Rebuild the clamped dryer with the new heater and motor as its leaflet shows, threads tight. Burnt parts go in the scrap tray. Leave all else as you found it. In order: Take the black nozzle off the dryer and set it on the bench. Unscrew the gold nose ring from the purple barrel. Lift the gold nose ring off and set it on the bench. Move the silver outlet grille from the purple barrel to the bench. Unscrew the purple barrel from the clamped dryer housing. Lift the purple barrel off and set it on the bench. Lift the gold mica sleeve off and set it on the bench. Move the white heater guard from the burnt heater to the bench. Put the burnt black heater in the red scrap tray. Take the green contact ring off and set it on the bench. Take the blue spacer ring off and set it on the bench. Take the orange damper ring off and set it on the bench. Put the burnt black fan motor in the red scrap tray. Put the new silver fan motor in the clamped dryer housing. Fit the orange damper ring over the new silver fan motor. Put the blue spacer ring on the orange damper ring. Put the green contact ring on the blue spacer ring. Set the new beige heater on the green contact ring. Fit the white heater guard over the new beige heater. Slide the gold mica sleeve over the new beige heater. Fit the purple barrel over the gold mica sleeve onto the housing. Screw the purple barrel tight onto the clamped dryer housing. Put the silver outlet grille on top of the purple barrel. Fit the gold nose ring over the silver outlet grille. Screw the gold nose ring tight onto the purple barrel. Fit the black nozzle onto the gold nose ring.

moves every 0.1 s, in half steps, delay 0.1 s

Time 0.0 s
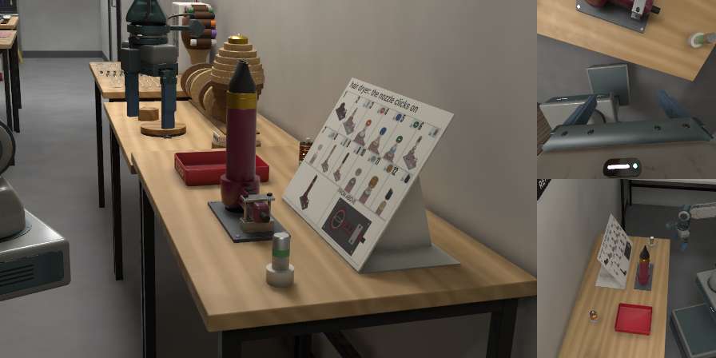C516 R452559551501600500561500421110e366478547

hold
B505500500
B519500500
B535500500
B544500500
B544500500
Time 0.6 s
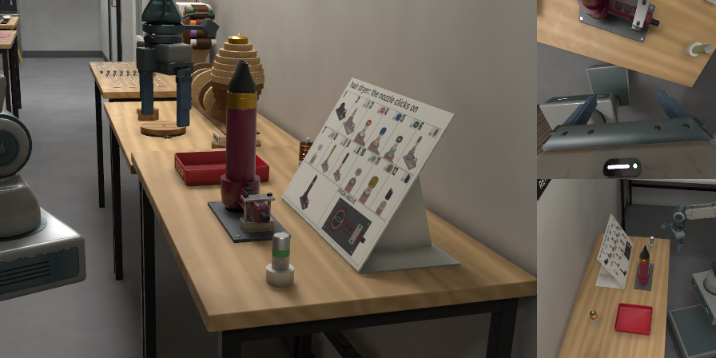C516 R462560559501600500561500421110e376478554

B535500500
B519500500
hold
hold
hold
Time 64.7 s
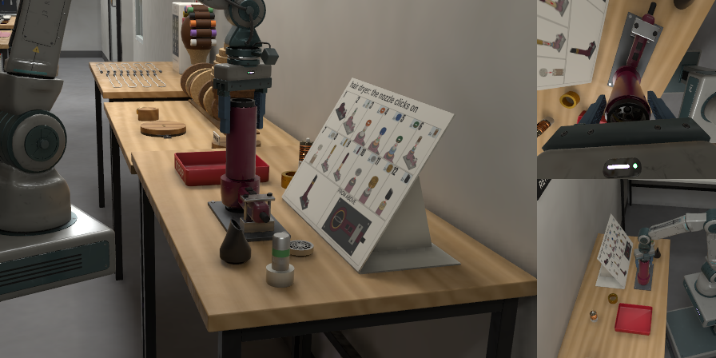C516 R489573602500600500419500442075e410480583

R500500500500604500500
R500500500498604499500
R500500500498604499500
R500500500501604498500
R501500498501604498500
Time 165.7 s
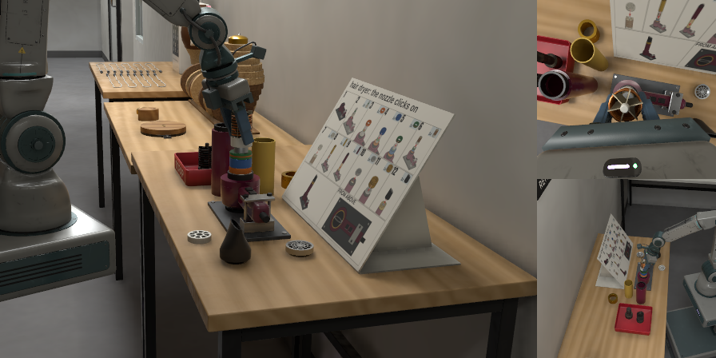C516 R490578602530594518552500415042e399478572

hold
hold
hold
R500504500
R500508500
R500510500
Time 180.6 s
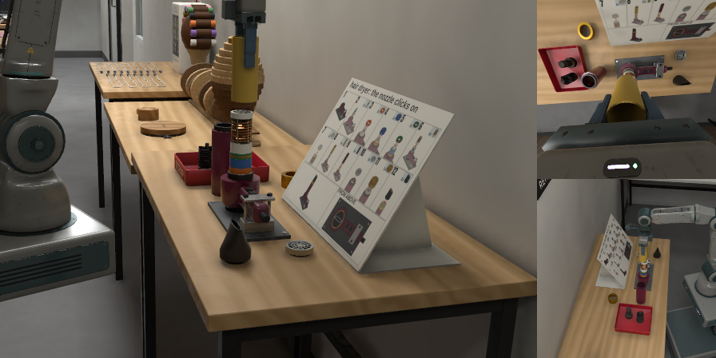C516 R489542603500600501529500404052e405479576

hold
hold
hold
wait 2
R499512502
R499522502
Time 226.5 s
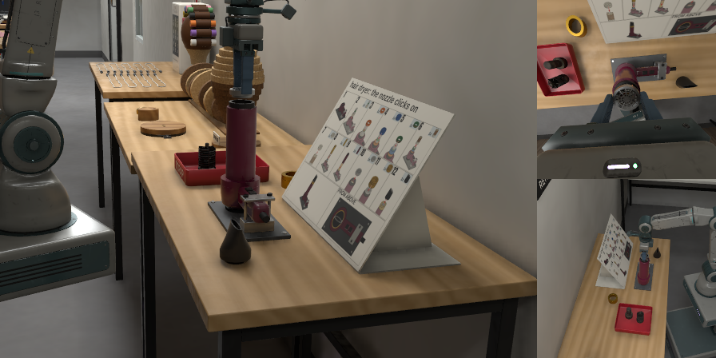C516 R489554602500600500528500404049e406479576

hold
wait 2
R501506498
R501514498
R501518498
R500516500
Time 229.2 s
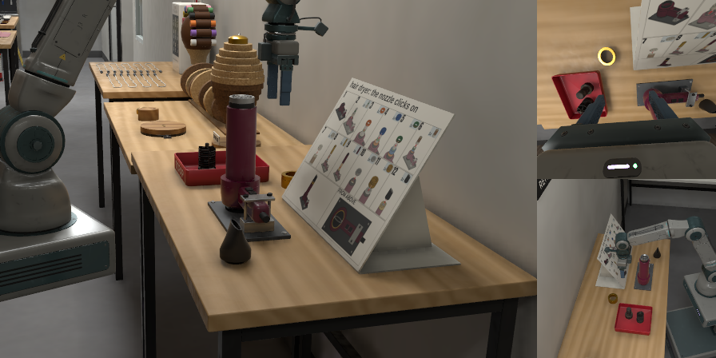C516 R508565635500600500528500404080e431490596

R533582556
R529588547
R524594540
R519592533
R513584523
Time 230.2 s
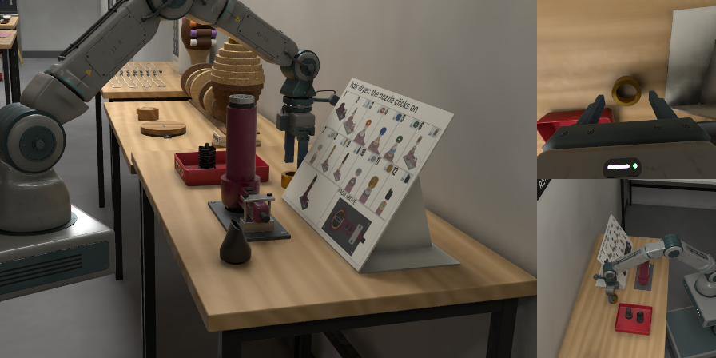C516 R519605653500600500528500404080e449509613

hold
hold
hold
R500518500
R500538500
R500546500
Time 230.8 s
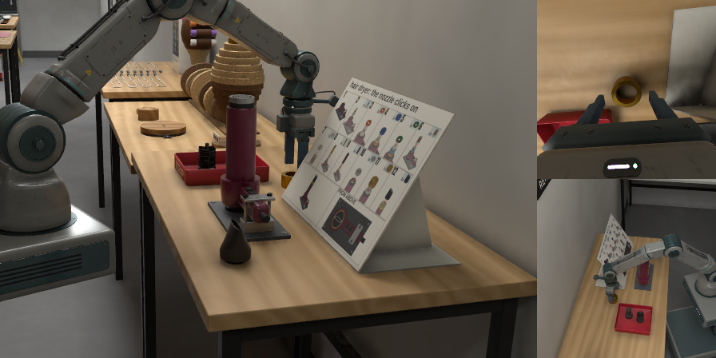C516 R519606653500600501528500404080e449510613

R498538499
R498524499
R500512500
hold
hold
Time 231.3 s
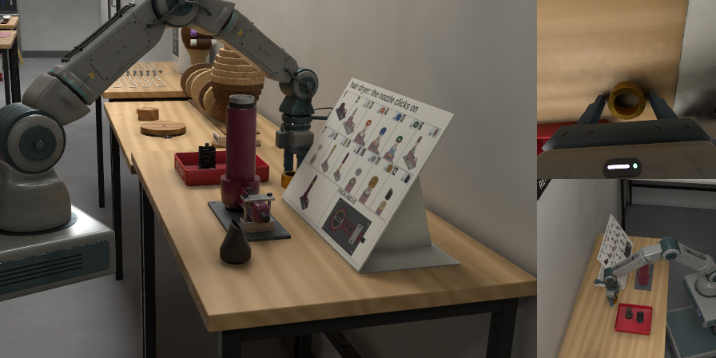C516 R518615653500600500528500404080e452513614

R500500500498498499460
R500500500498498499460
R500500500500500500460
R500500500502500501490
R500500500500500500490
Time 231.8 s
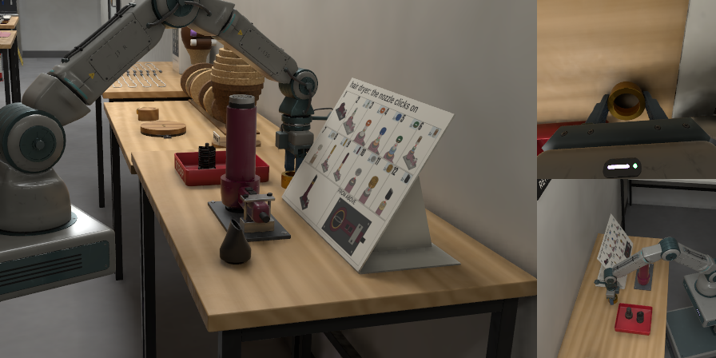C516 R518615653500600500529500404059e451513615

R500500500500500500490
hold
hold
hold
hold
R500476500
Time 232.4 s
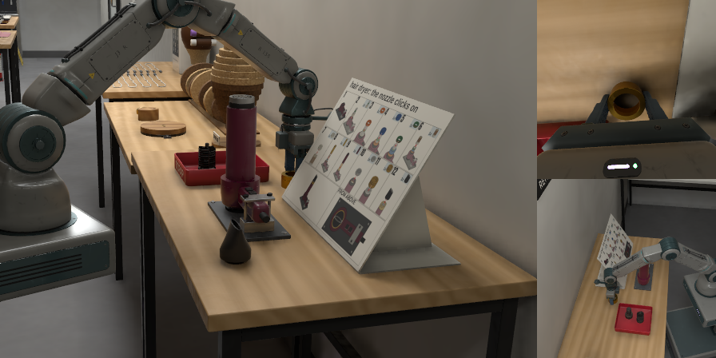C516 R518615653500600500529500404059e452513614

R501448498
R498422495
R494408490
R490400485
R488400480
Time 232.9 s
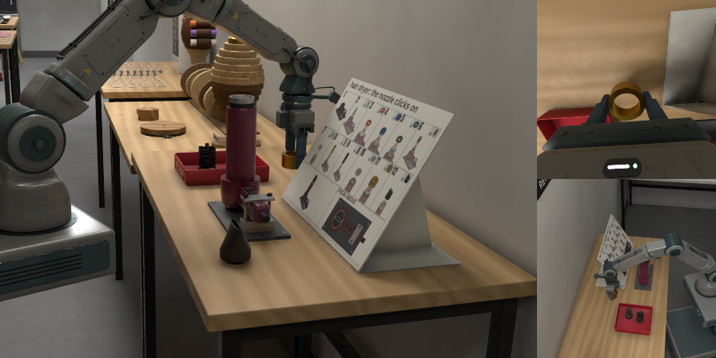C516 R518600652500600500529500404059e447507611

R486404472
R480406465
R475410457
R470416450
R465424443
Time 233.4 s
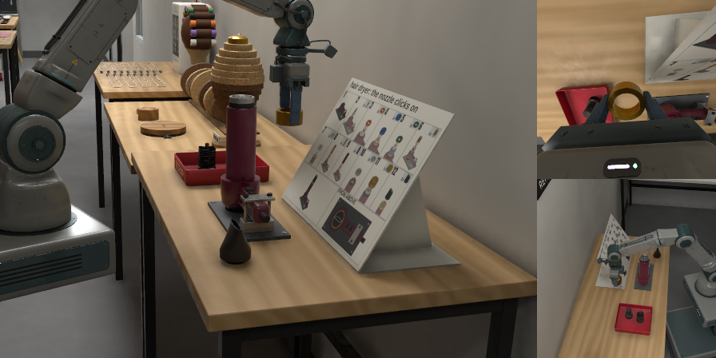C516 R513574643501600500529500404059e437495602

R463428437
R460438431
R456446426
R452456420
R451464417
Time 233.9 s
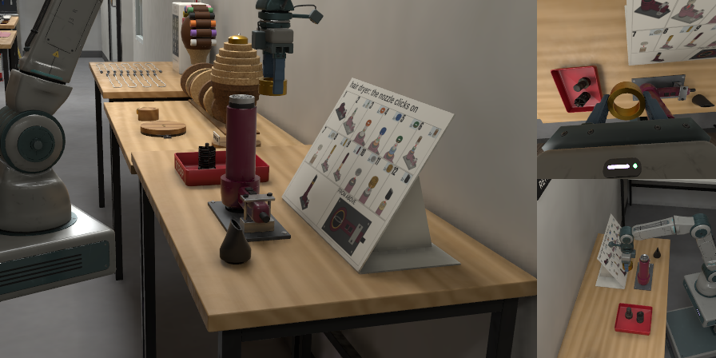C516 R503555626501600501529500404059e423485589

R451476417
R452488420
R463500437
R475508457
R488508480
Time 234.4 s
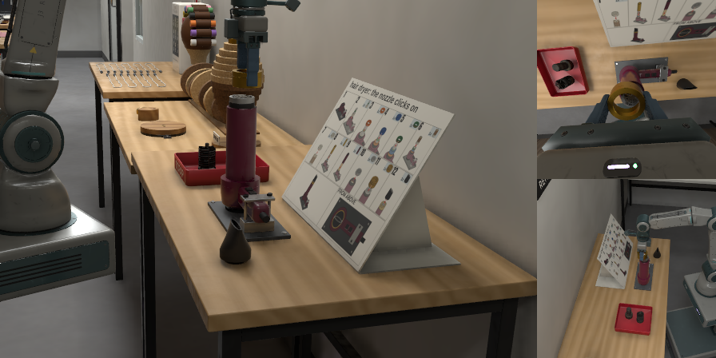C516 R490550604501600501529500404059e407479577

hold
hold
hold
hold
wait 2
R500512500
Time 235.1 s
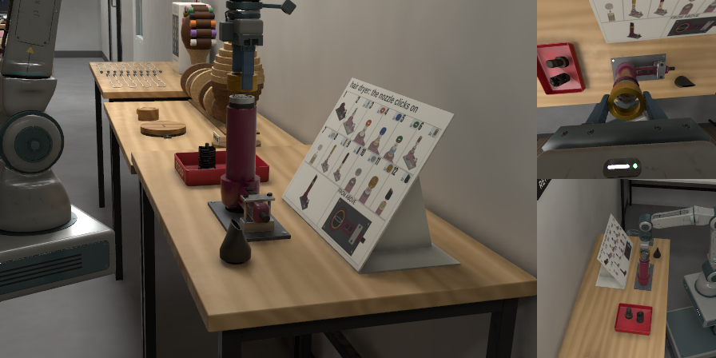C516 R489551602500600500529500404059e406479576

R500522500
R500526500
R500524500
R500520500
R500516500
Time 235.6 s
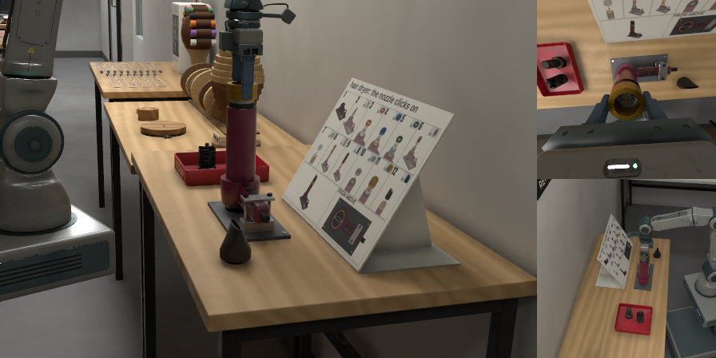C516 R489556602500600500529500404059e407479577

R500508500
hold
hold
hold
R500500500
R500502500500508500500
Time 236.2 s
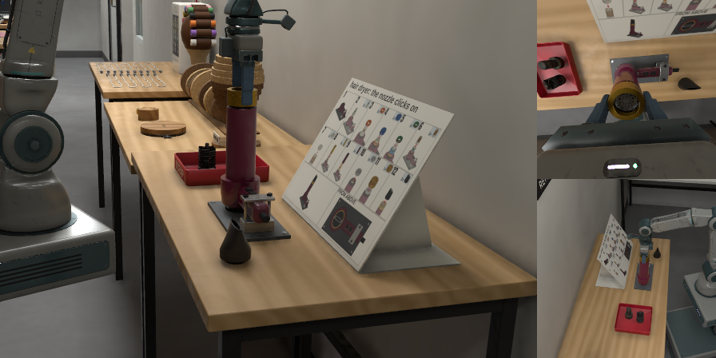C516 R489558602500600500529500404059e407479577

R500502500500548500500
R500502500500588500500
R500502500500606500500
R500502500501610498500
R500502500501612498500
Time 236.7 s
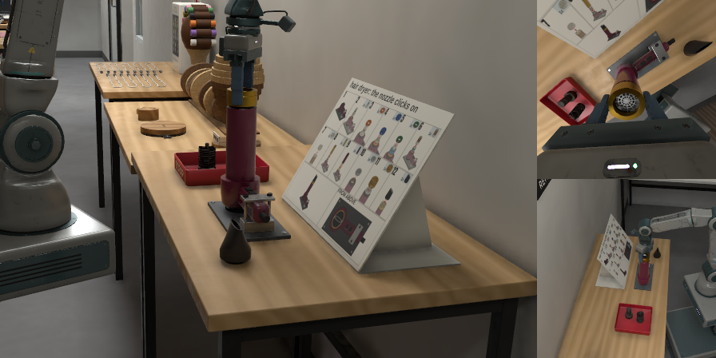C516 R489558602500600500465500406059e407479577

R500502500500612500500
R500502500498612499500
R502502501499612497500
R502502501499610497500
R502502501498610499500
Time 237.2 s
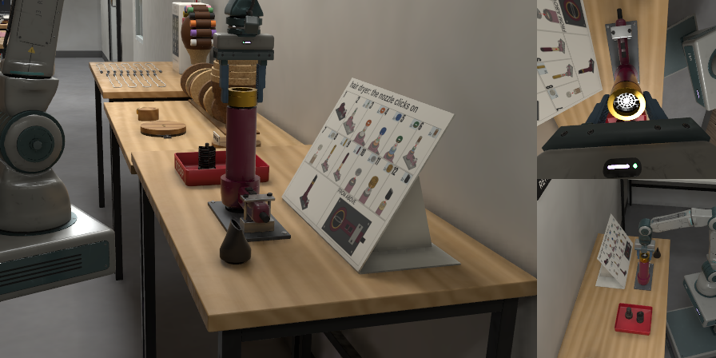C516 R489559602500600500401500483059e407479577

R502502501499612497500
R500502500499612497500
R502502501498612499500
R502502501498604499500
R502502501498564499500
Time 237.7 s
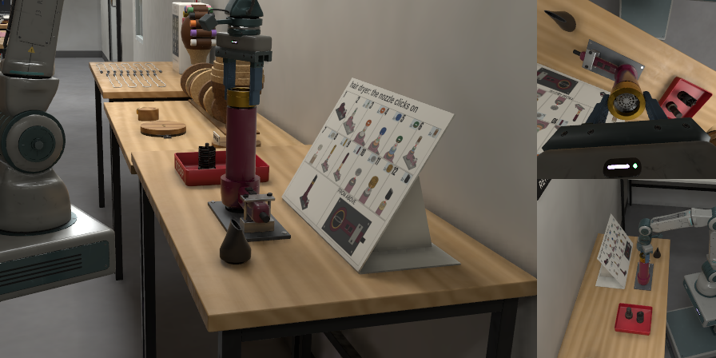C516 R489559602500600501435499576059e407479578

R502502501498524499500
hold
hold
R500500500500500500500
hold
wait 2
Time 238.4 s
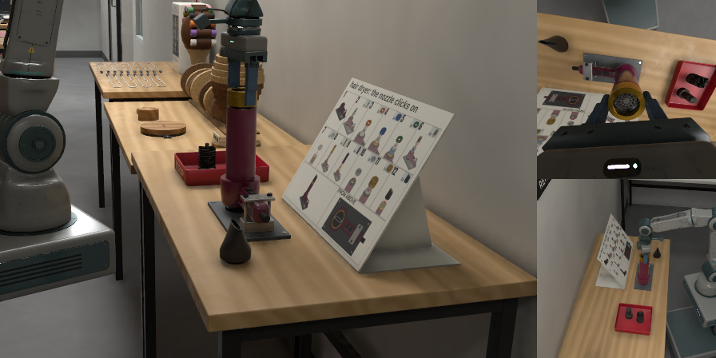C516 R489559602500600501452499588059e407479578

R502500501500500500516
hold
hold
hold
R498500499498496499500
R500500500498462499500
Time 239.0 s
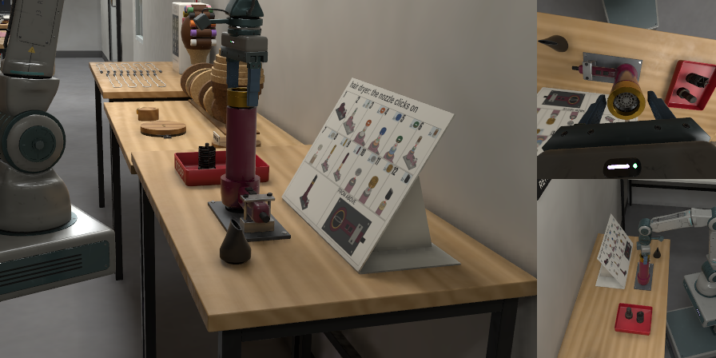C516 R489559602500600501452499588075e407479578

R500502500498422499500
R501502498500402500500
R500500500500396500500
R500500500500396500500
R500500500500396500500
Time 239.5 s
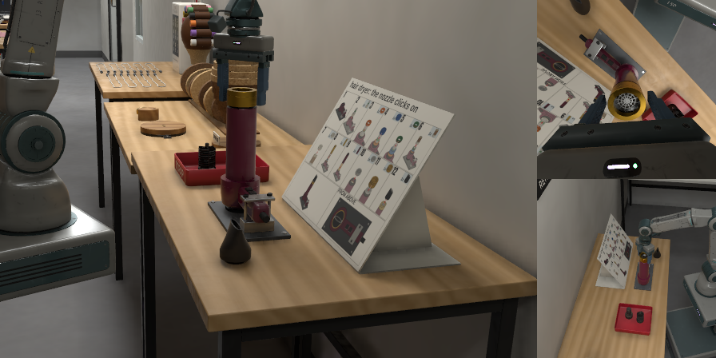C516 R489559602500600500408500538075e407479577

R500500500501396503500
R500500500499396502500
R500500500500396500500
R498500499502396501500
R500500500502396501500
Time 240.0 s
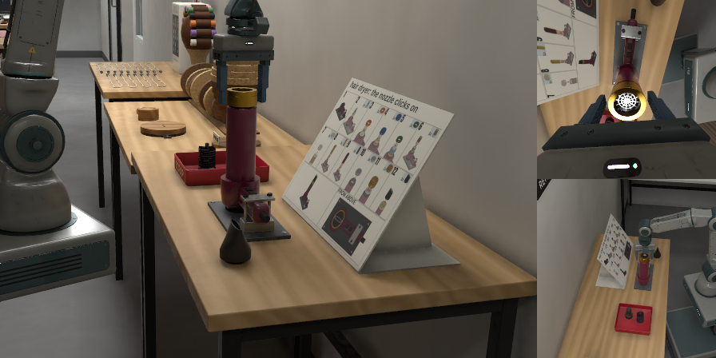C516 R489559602500600500417500445075e407479577

R500500500500396500500
R501500498500396500500
R500500500500396500500
R500500500499396502500
R500500500499398502500
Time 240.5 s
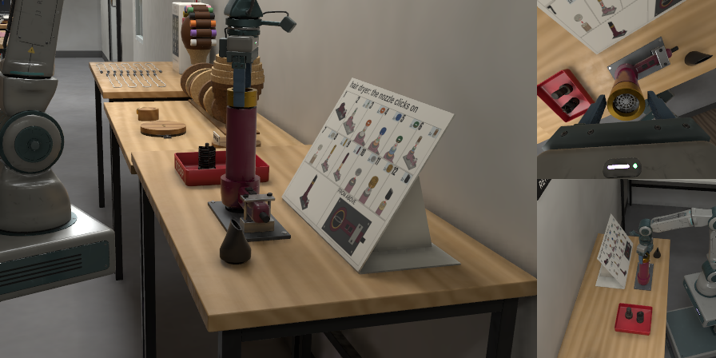C516 R489559602501600501499501400075e407479577

R500500500500398500500
R500500500500396500500
R500500500500396500500
R500500500500396500500
R500500500502396501500
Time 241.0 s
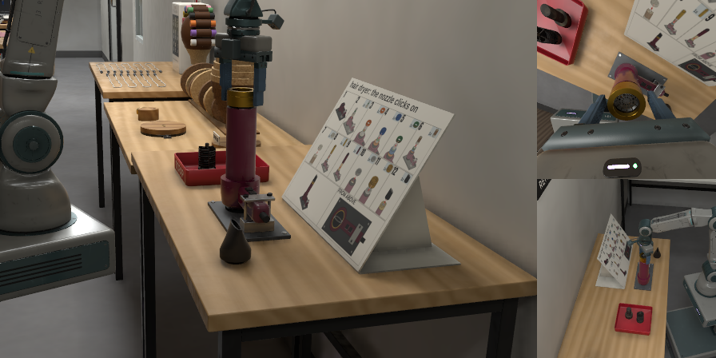C516 R489559602501600500582500442075e407479577

R500500500499396502500
R500500500500396500500
R500500500500396500500
R500500500500396500500
R500500500500396500500
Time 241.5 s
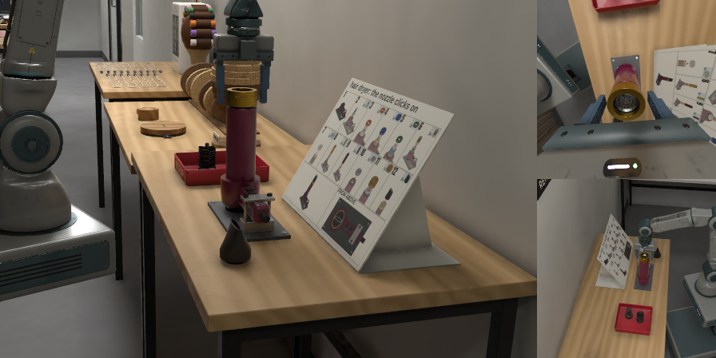C516 R489559602501600500594499535075e407479576

R500500500500396500500
R500500500500396500500
R500500500499396502500
R500500500501400503500
R500500500502432501500
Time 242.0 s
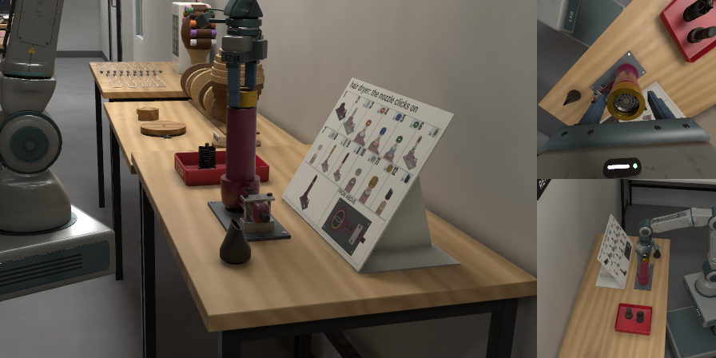C516 R489559602501600500523500597075e407479576

R500500500500472500500
hold
R500500500500500500477
hold
hold
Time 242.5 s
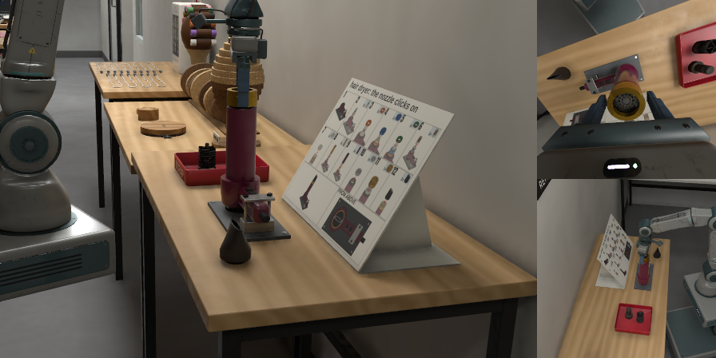C516 R489559602500600500492500600059e408479576

hold
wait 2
R500500500500546500500
R500500500500594500500
R500500500500610500500
R500500500498610499500
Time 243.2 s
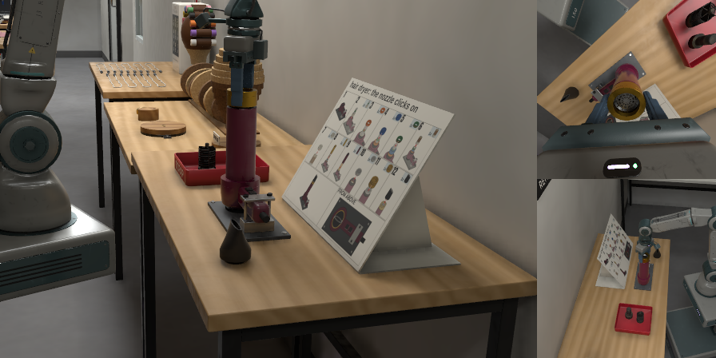C516 R489559602500600500536500593059e408479576

R500500500498612499500
R500500500498612499500
R500500500498612499500
R500500500498612499500
R500500500498610499500
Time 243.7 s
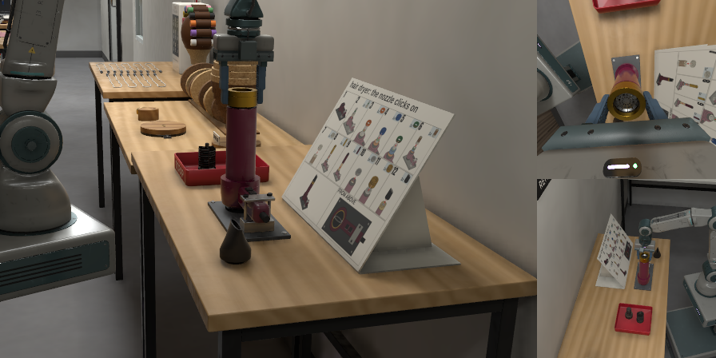C516 R489559602500600500599500516059e407479576

R502500501498610499500
R502500501498612499500
R502500501499612497500
R502500501499612497500
R502500501498612499500
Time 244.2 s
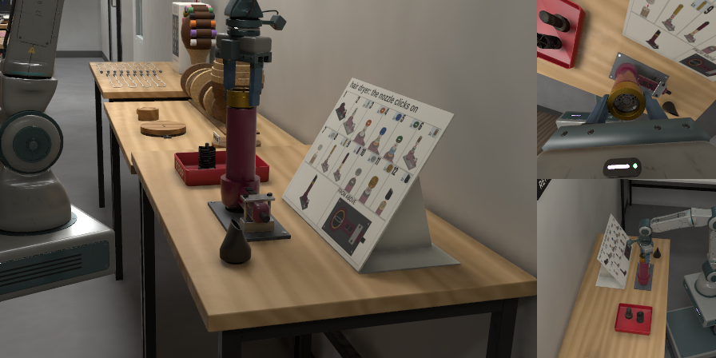C516 R489559602500600501564501423059e407479577

R502500501498612499500
R502500501498610499500
R503500499498610499500
R501500498498612499500
R501500498496612498500
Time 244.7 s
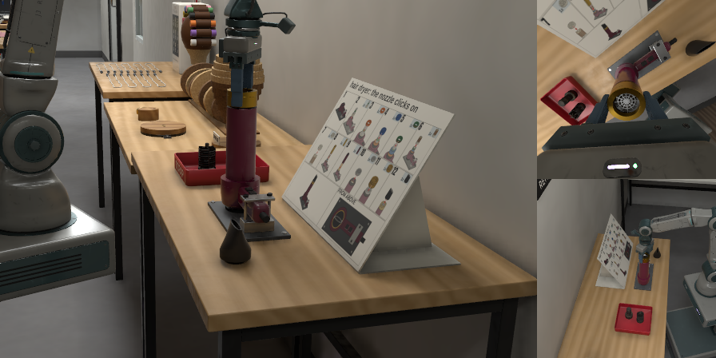C516 R489559602500600501466501406059e407479577

R501500498497612501500
R500500500497612501500
R500500500497612501500
R500500500499612502500
R500500500500612500500
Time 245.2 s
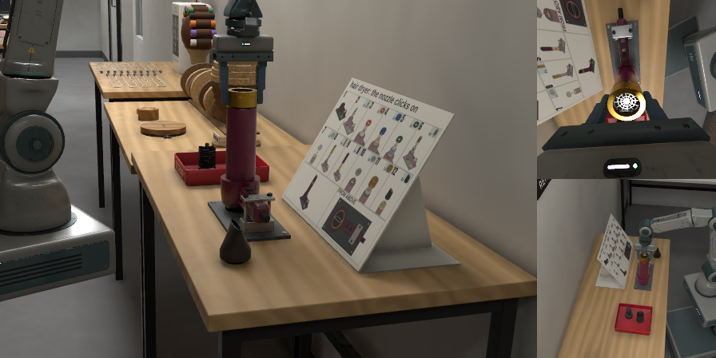C516 R489559602501600500402501483059e407479577

R500500500500610500500
R500500500500610500500
R500500500500612500500
R500500500500604500500
R500500500500566500500
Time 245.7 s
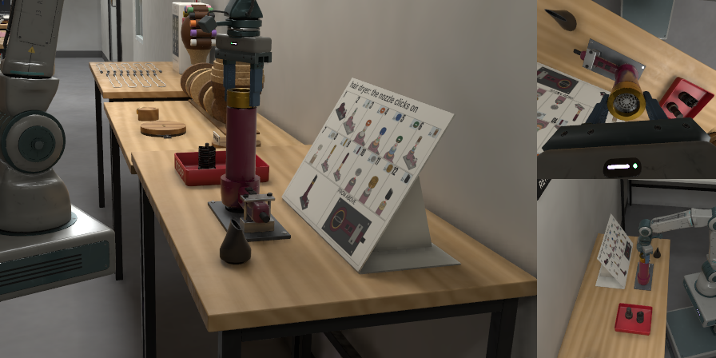C516 R489559602500600500435500576059e407479578

R500500500500524500500
hold
hold
R500500500500500500515
hold
hold
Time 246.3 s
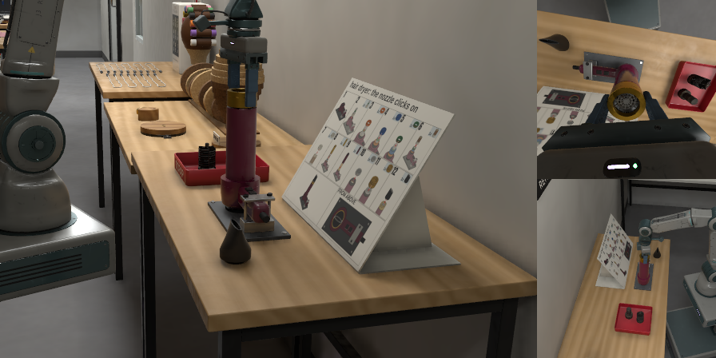C516 R489559602500600500451500587070e407479578

hold
R500500500500476500500
R500500500500436500500
R500500500500406500500
R500500500500396500500
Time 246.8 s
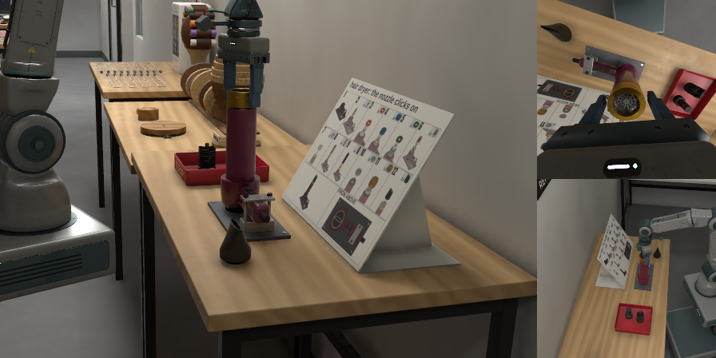C516 R489559602500600500433500574074e407479578

R501500498499396502500
R501500498499396502500
R500500500502396501500
R500498500502396501500
R500498500500396500500
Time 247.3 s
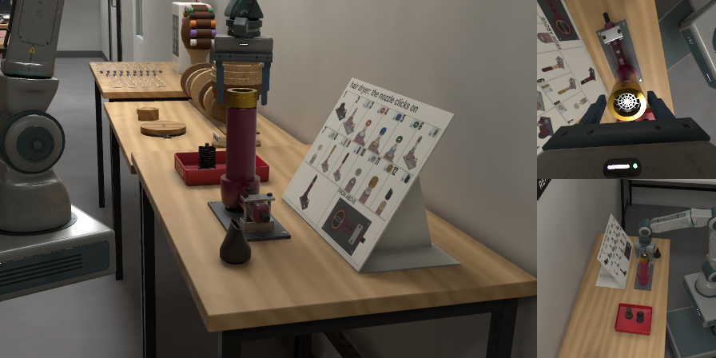C516 R489559602500600500403500477074e407479577

R500500500500396500500
R500500500500398500500
R500500500499398502500
R500500500499396502500
R500500500500396500500
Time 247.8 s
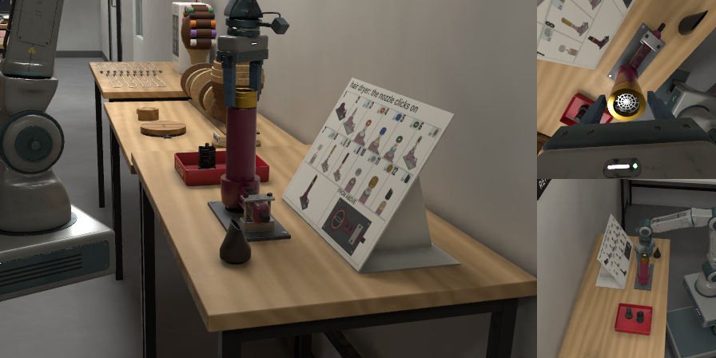C516 R489559602500600500455500411074e407479577

R500500500502396501500
R500500500502396501500
R500500500500396500500
R498500499500396500500
R500500500500396500500
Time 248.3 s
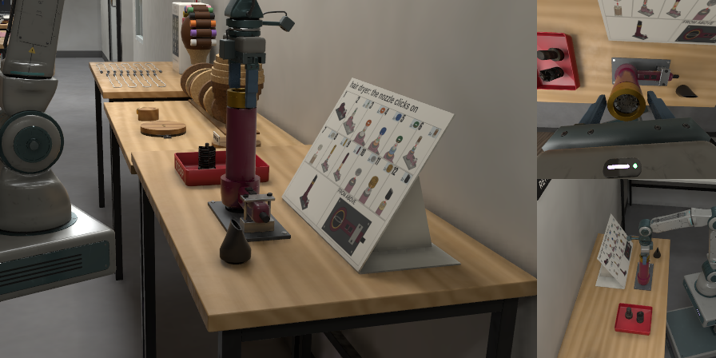C516 R489559602500600501549500413074e407479577

R500500500500396500500
R500500500500396500500
R500500500499396502500
R500500500499396502500
R500500500500396500500
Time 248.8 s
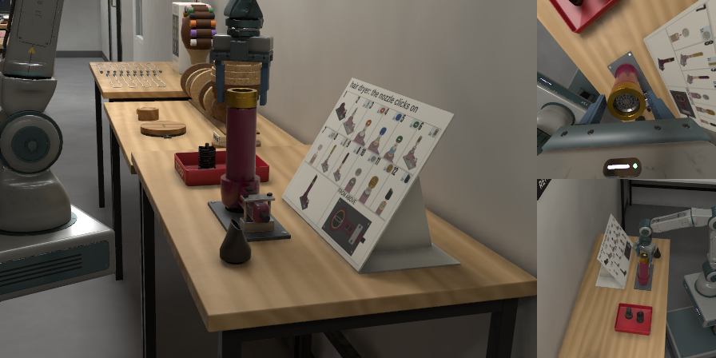C516 R489559602500600500600500492074e407479576

R500500500500396500500
R500500500500396500500
R500500500502396501500
R500500500502396501500
R500500500500398500500
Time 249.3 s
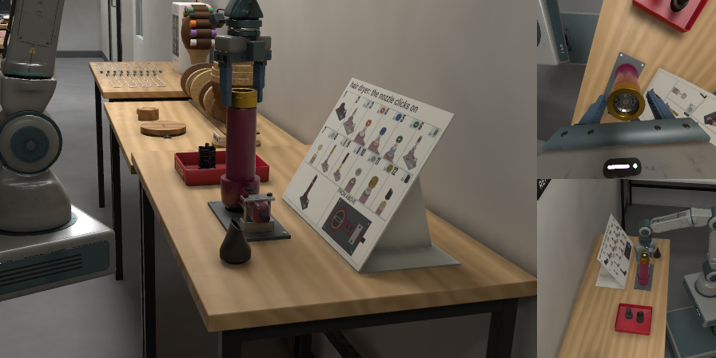C516 R489559602500600500563500578074e407479576

R500500500500398500500
R500500500500420500500
R500500500500460500500
R500500500
hold
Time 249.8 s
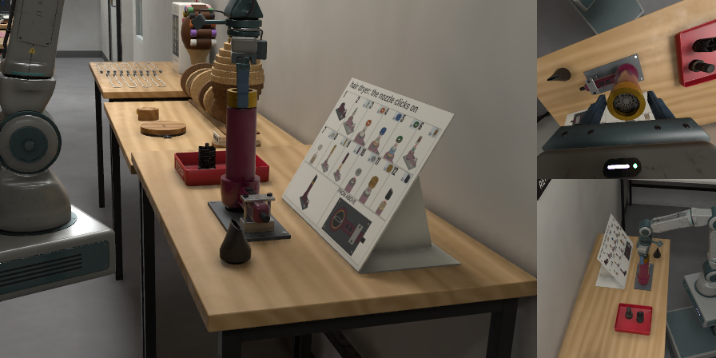C516 R489559602500600500492500600074e407479576

R500500500500500500477
hold
R500500500
hold
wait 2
R500500500500546500500
